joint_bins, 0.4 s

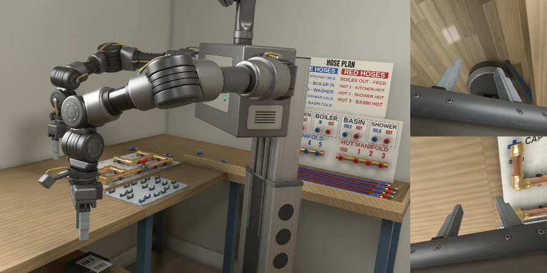R joints 93 38 -112 82 -70 5 8, 573 -349 112, 0 0 -100, -80 -60 0, 60. L joints 91 29 -114 81 -67 5 -36, 580 278 92, 0 0 -100, 2 -100 0, 60. Torso joints 776. Base. Camera 697 1273 542, -38 -90 -20, -92 38 7

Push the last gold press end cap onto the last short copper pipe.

done
